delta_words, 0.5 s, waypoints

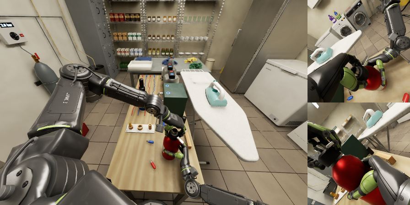R 105 580 317, -72 9 68, 69 -1 73, 89, tips 16 -11 123, 21 94 126, 5 93 126, -12 93 122, -27 92 108. L 106 469 310, 1 100 0, -100 1 -3, 49, tips 19 -14 125, 23 -78 125, 5 -77 126, -10 -43 56, -22 -41 51. Base. Head 30 39. Camera 693, 0 63 77, 100 0 0

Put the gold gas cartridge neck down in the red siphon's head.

R right 1 tipaway 0 close 15t497518502i500489502m500486499r500495501l500497501 L right 1 near 1 tipaway 0 open 14t496505500i501493500m501491500r500503505l501502505 B500500500 E500500
